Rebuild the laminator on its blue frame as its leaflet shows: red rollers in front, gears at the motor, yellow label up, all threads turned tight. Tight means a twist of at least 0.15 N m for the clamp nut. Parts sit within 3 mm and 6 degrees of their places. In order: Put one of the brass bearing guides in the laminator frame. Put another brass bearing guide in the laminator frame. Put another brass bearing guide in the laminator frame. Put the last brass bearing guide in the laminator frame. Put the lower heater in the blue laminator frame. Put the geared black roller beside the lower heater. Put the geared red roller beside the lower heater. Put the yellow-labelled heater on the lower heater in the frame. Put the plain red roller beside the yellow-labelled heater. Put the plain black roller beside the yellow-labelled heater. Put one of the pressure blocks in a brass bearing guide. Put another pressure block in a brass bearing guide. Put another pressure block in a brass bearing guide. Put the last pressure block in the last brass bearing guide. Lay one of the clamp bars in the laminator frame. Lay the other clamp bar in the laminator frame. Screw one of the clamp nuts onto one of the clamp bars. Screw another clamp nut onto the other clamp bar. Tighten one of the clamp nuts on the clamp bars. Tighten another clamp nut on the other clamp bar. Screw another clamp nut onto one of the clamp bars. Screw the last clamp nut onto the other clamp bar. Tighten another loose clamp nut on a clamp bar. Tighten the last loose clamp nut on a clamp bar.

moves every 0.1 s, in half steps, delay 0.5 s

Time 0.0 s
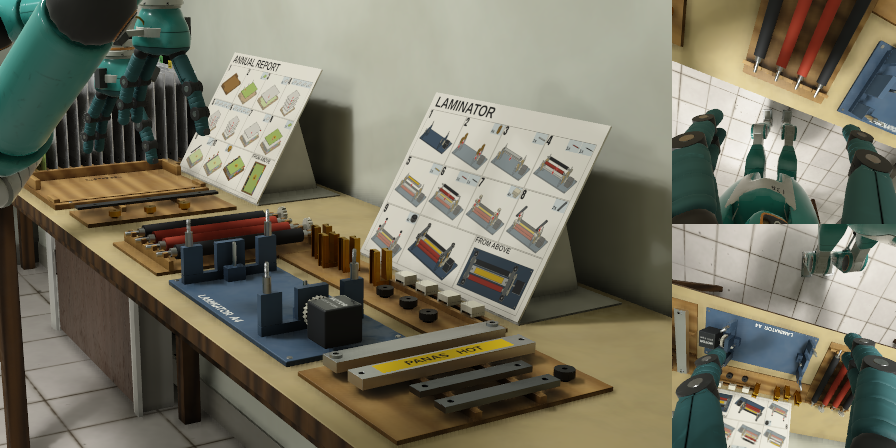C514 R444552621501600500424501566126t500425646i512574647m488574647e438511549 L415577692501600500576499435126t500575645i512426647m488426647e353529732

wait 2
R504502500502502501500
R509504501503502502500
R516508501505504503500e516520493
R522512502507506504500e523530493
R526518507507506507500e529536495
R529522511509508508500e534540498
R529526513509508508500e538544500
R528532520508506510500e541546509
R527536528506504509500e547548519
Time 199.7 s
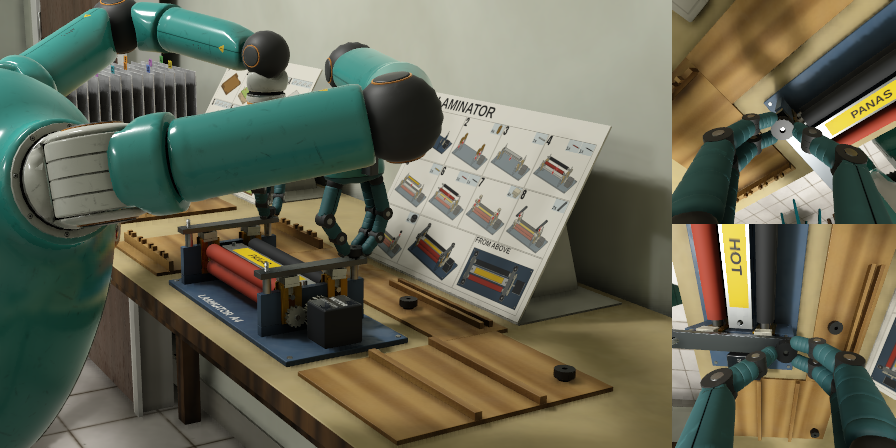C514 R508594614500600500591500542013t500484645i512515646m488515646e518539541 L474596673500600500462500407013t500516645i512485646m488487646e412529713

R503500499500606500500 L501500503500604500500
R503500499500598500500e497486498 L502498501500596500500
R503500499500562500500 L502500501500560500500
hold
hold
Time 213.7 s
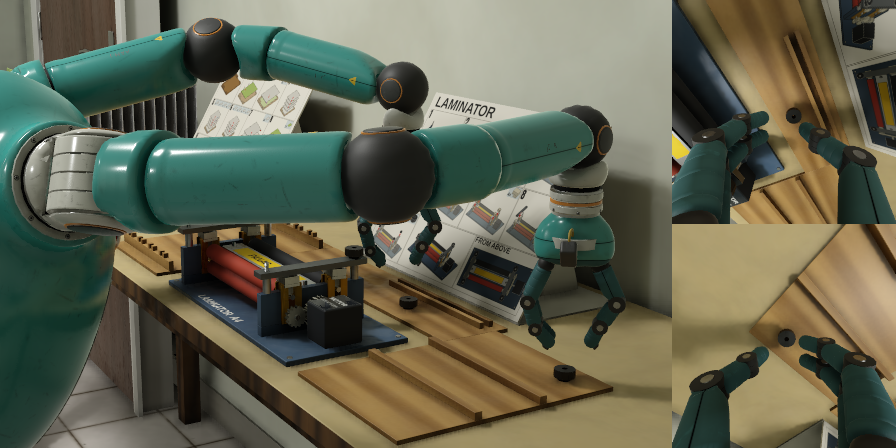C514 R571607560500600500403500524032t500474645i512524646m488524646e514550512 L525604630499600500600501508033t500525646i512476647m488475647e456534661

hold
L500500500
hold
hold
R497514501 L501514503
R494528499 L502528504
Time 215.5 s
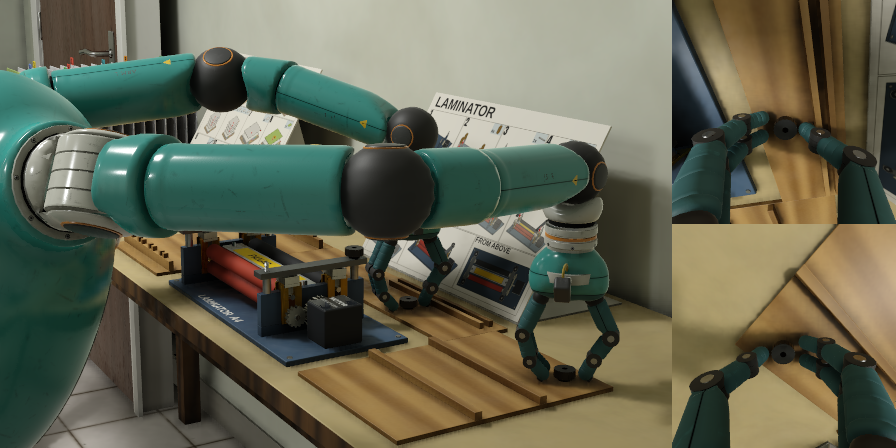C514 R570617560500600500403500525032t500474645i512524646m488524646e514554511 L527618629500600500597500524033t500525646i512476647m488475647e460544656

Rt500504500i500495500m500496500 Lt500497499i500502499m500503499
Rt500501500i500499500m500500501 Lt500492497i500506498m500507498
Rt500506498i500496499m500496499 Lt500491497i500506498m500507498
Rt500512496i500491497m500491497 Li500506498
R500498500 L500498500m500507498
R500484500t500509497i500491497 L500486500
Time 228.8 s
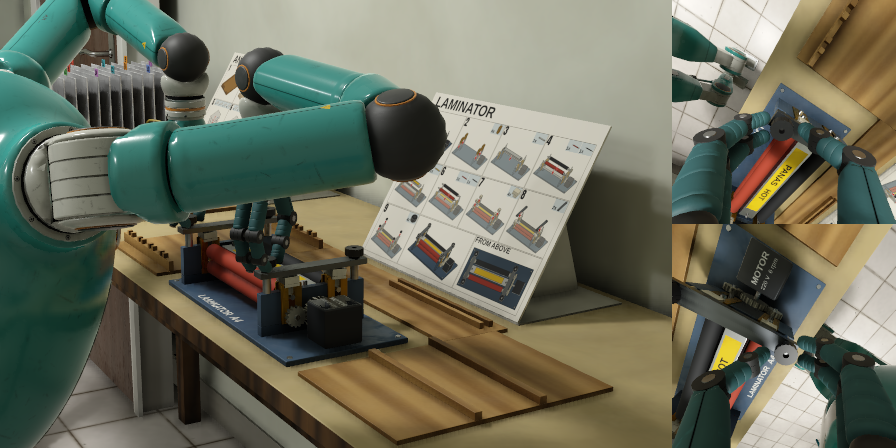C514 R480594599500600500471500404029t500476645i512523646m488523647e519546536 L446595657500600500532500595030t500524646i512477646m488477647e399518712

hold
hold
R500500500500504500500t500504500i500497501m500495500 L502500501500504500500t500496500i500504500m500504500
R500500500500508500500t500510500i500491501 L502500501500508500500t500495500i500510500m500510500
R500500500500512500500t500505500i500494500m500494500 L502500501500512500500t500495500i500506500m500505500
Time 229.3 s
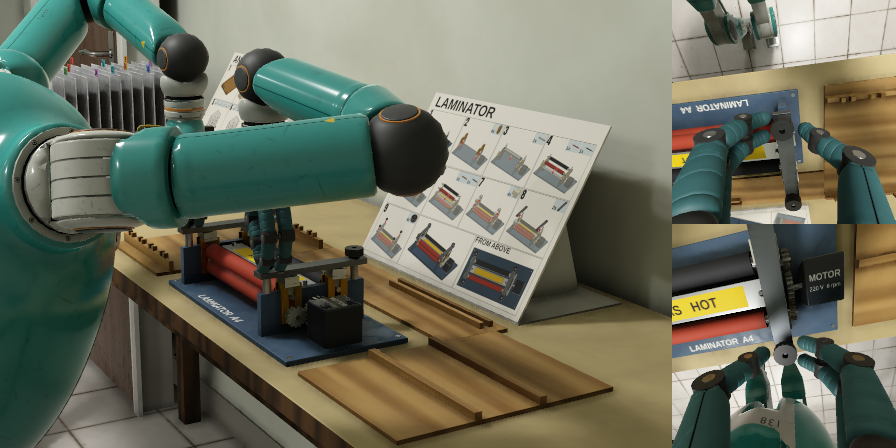C514 R480594599500600500538500408029t500476645i512523646m488523647e520549537 L446595657500600499465501593030t500524646i512477646m488477647e398516711

R500500500500518500500t500505500i500494500m500494500 L500500500500518500500t500495500i500505500m500505500
R502500501500536500500t500501499i500498499m500499499 L500502500500536500500t500495500i500499500m500504500e500500500
R502500501500558500500t500507497i500495498m500496498 L500502500500558500500t500497499i500503499m500502499
R500502500500580500500t500512496i500491497m500492497e498480492 L502500501500580500500t500493497i500508498m500506498
R500500500500596500500t500513495i500491496m500490496 L502500501500596500500t500488494i500512495m500509496
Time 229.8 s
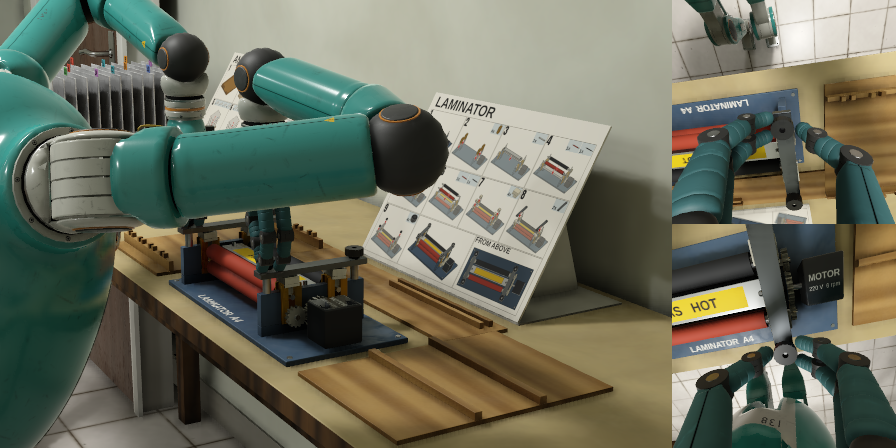C514 R480594599500600500535500406020t500482645i512518647m488519647e520549537 L446595657500600499468501595021t500521646i512482647m488482647e398516711

R501500498500602500500t500513495i500490497 L500500500500604500500t500489495i500511496e501508506
R501500498500604500500 L501500498500604500500i500511496m500509497
R501500498500604500500t500514494i500490496m500490496 L501498498500604500500t500488495i500512496m500511496
R501500498500604500500t500515493i500489495 L500498500500604500500t500489496i500511497m500509497e501510506
R501500498500604500500t500516493i500488495m500489496 L500498500500604500500
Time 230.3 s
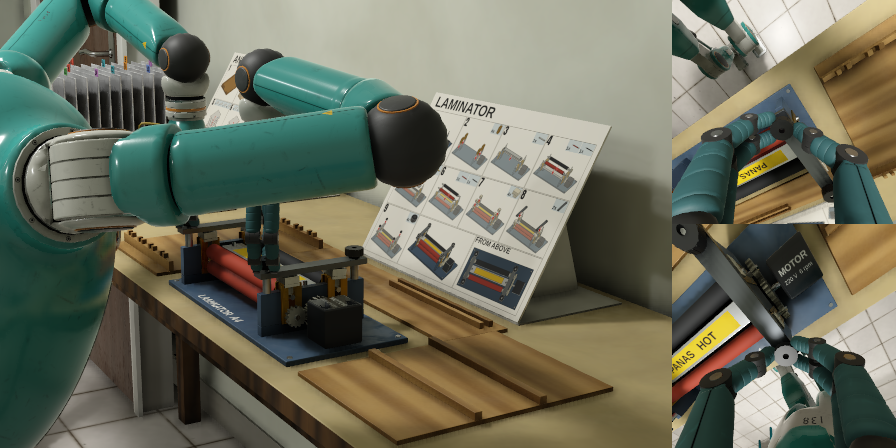C514 R480595599500600500483500401014t500484645i512515646m488516646e519546536 L446595657500600499520501598015t500516645i512483647m488485646e399517712

R498500499500604500500 L500498500501606498500i500511496
R498500499500604500500e496480495 L500500500501606498500t500487494i500512495m500511496e502510504
R498500499500604500500 L500500500500604500500t500486494
R498500499500606500500 L502498501500604500500t500485494i500512495m500512496
R500500500502604501500 L502498501500604500500t500486494m500511496e501508503
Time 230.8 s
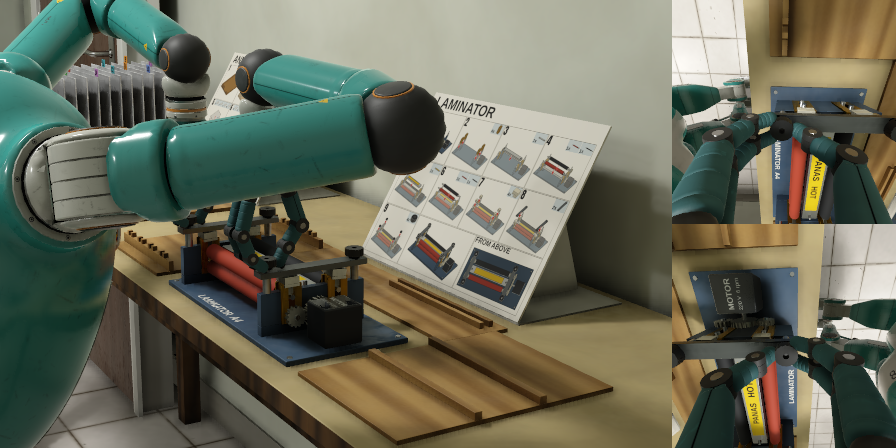C514 R480595598501600500409501458013t500484645i512514646m488515646e518542535 L447596657500600499592500538014t500516645i512484647m488486646e400520713

R500500500502604501500e495484492 L502498501501604498500
R498498499500604500500t500513495i500490497m500491497 L502498501501604498500
R500500500500604500500t500511495i500492497m500492497 L502500501500604500500
R500500500500606500500e495484497 L502500501500606500500e502510504
R500500500500606500500t500513495i500490497m500491497 L502498501500604500500
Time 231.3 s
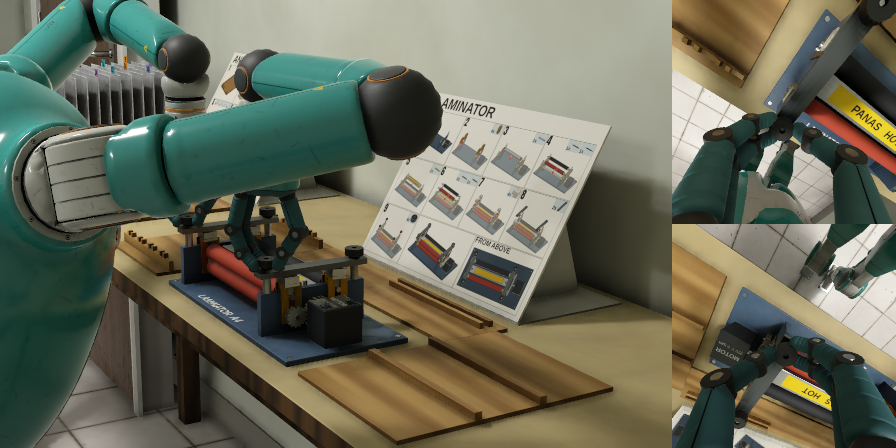C514 R480595598501600500415501552013t500484645i512514646m488515646e518538534 L446596656500600499583500444013t500516645i512485646m488486646e401524714

R500500500500604500500t500515494i500488496m500489496 L502498501498604499500
R500500500500604500500t500516493i500488495 L502500501498604499500e498508503
R500500500500604500500t500514494i500489495m500490496 L502498501500604500500
R502500501502604501500t500515493i500488495m500489496e493482496 L502498501501604498500
R502500501502604501500 L502500501500604500500
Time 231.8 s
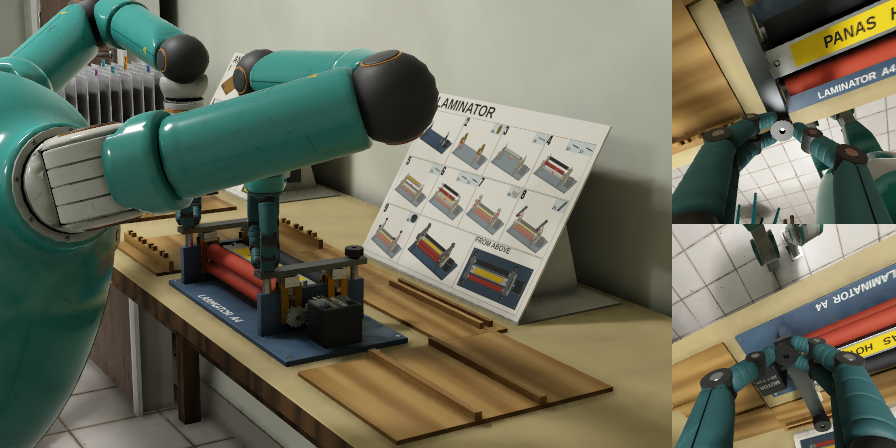C514 R480595598501600500506500600013t500484645i512515646m488515646e516534533 L446596656500600500490500400013t500516645i512485646m488486646e401527715

R502500501500604500500 L502498501500606500500e501508503
R502500501500604500500 L502498501500606500500
R502500501500606500500 L502500501500604500500
R503500499500606500500e494484499 L502500501500604500500e501508503
R503500499500604500500 L502498501500604500500
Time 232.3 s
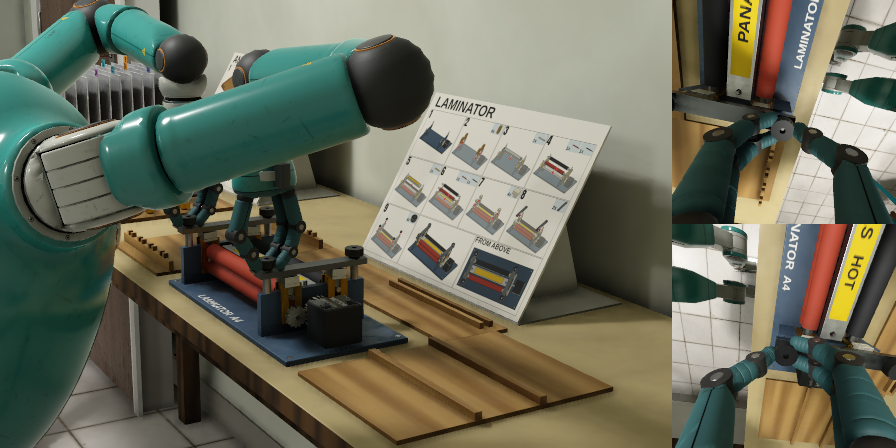C514 R479595598500600501581499559013t500484645i512514646m488515646e515531533 L446596657501600500417500444013t500516645i512485646m488487646e401529716

R503500499500596500500 L502498501500598500500
R503500499500562500500 L502498501500562500500
hold
hold
hold
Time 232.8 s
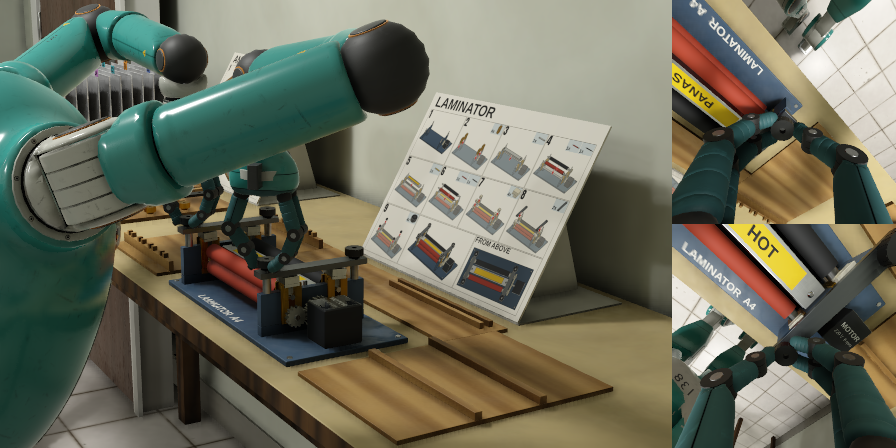C514 R479595599500600501594500466013t500484645i512514646m488515646e514527533 L446596657501600499408501538013t500516645i512485646m488487646e402532717

R501500498500496500500t500508497i500494498m500495498 L501498498500496500500t500493497i500506498m500505498
R501500498500490500500t500501500i500499500m500499500 L501498498500492500500t500501500i500501500m500501500
R501500498498478499500t500499500i500502500m500502500 L500500500500480500500t500501500i500498500m500498500e498490496
R499500497498462499500t500498500i500503500m500503500e500498500 L500500500500462500500t500502500i500497500m500497500
R499500497500432500500t500497500i500504500m500504500 L500498500500432500500t500503500i500496500m500496500
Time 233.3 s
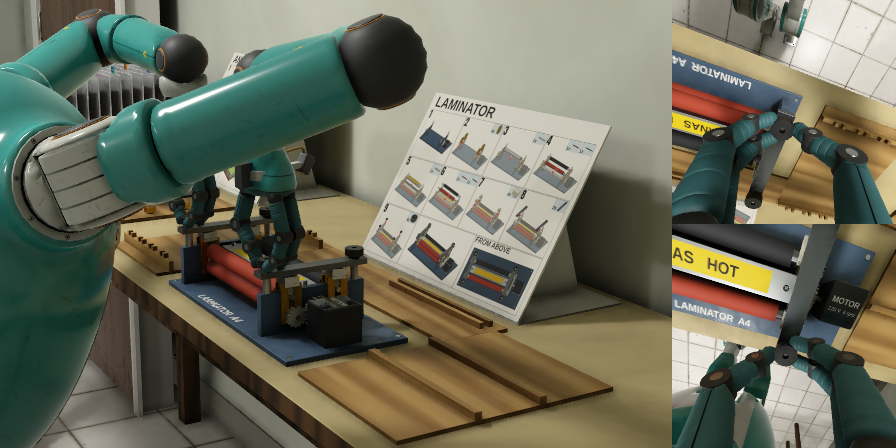C514 R479595599501600501575500434013t500484645i512514646m488515646e513525533 L446596657501600499428501569013t500516645i512485646m488487646e402534718

R501500498500406500500t500495499i500506500m500506500 L499500497500406500500t500505500i500494500m500493500
R501500498500396500500t500495499 L499502497500396500500t500505500e499490497
R500500500500392500500t500497500i500504500 L500500500500394500500
R498500499500392500500m500502501e503508499 L500498500500392500500t500501500
R498500499500394500500 L501500498498392499500m500499500
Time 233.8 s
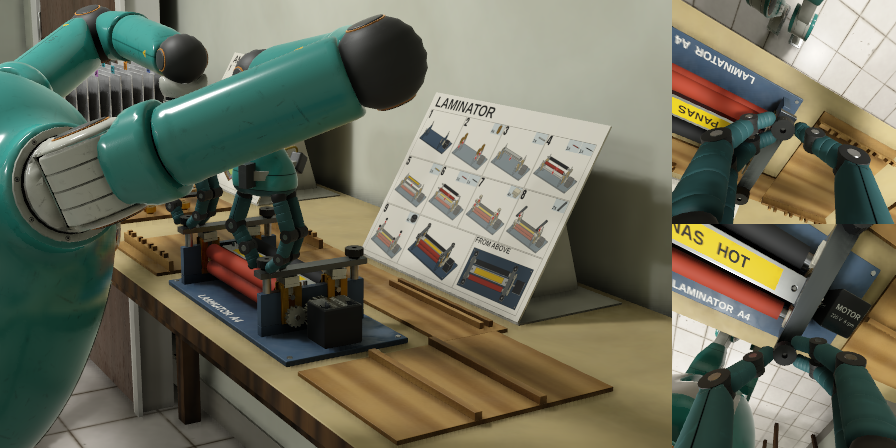C514 R479595599501600500588499453019t500481645i512517646m488517646e513526533 L446596657501600499414501551019t500519645i512482647m488484646e402533717

R501498498500392500500 L501500498498392499500m500499500e495486497
R503500499498392499500 L501500498500394500500
R503500499500392500500 L501498498500394500500
R500500500500392500500 L501500498500392500500e499488497
R500500500500394500500 L502500501500392500500
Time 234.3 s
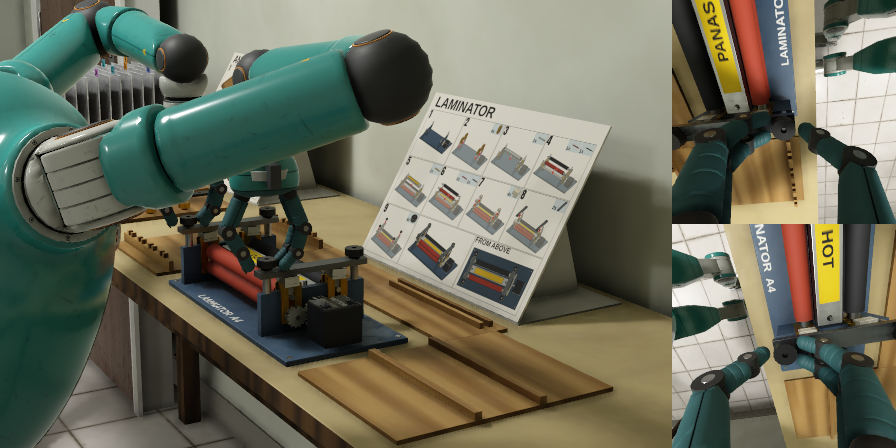C514 R479595598501600501588499547029t500476645i512522646m488523646e515529533 L446596657501600500410500456029t500524645i512477647m488478646e402530717

R500500500500394500500e503510502 L502500501500394500500e498488496
R502500501500392500500 L500500500500392500500
R502500501500392500500 L500500500500392500500e496484495
R502500501498394499500 L502500501498394499500
R502500501498394499500 L502498501500394500500
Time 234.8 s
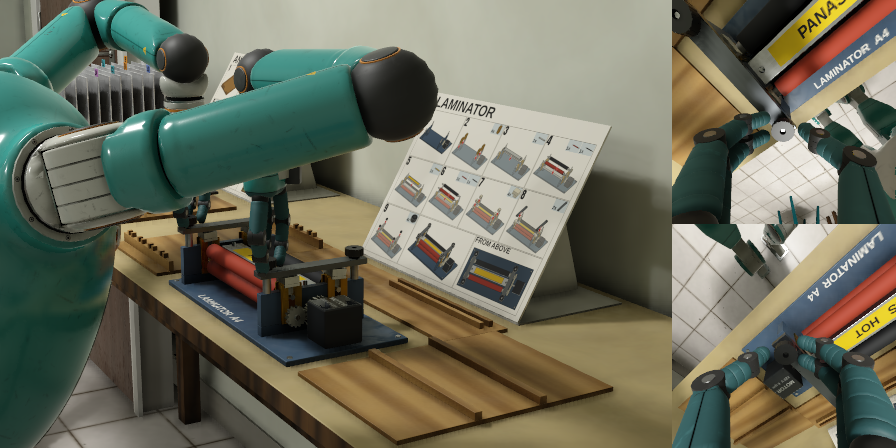C514 R480594598501600501507499600029t500476645i512522646m488523647e516534533 L446595656501600500489500401030t500524645i512477647m488477647e401527716

R501500503500392500500e503510502 L502500501500392500500
R501500503500392500500 L502500501500392500500
R499498502500392500500 L499500502500392500500e494484494
R499500502500392500500 L499500502500394500500
R500500500500394500500 L499500502500394500500
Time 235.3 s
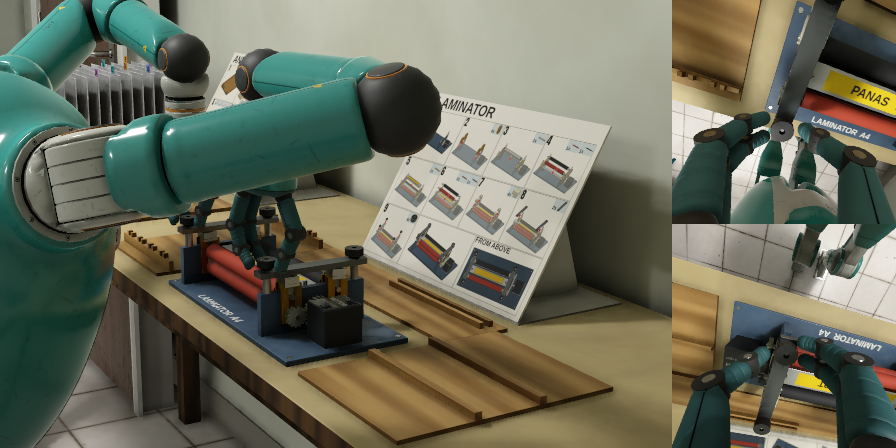C514 R480594598501600500414501551029t500476645i512522646m488523647e518539534 L447595657500600499584499446030t500524645i512477647m488477647e401524714

R499500502500394500500e502512504 L499500502500392500500e496488495
R499500502500392500500 L499500502500392500500
R499500502500392500500 L498500499500394500500
R497500501500392500500e502514504 L498500499500392500500e497486493
R498500499500392500500 L499500502500392500500
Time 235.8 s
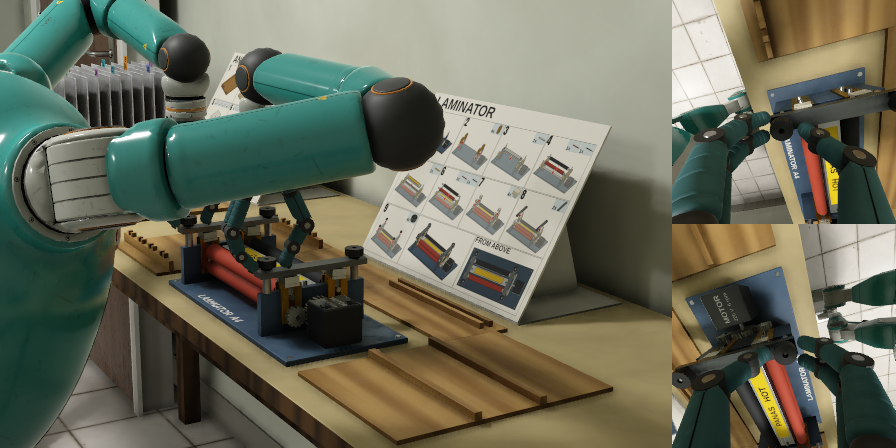C514 R480594598500600500411500454029t500476645i512522646m488523647e519543535 L447595657501600499591500542030t500524645i512477647m488477647e400521713

R498500499500394500500 L499500502500394500500
R497500501500400500500 L498500499500400500500e497486493
R500500500500438500500 L498500499500438500500
R500500500500478500500 L500500500500478500500
hold
